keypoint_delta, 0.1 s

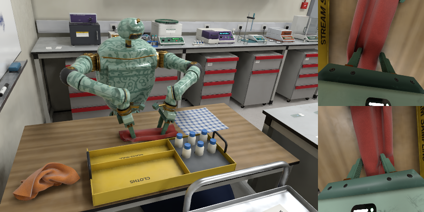R -104 645 994, 25 97 8, 29 1 -96, 54. L 42 645 1031, -26 96 -8, -31 -1 95, 52. Base. Camera 1462, 2 44 90, 100 -5 0

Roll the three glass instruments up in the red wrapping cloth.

R501500500500501496498501505 L500500501502501495500501503 B500500500
